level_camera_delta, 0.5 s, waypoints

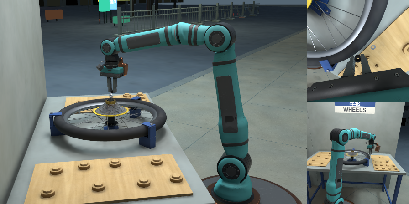R -208 471 1806, 0 100 1, -91 0 41, 18. Camera 601, 0 28 96, 100 0 0

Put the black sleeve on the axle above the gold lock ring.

R515427297499500500492
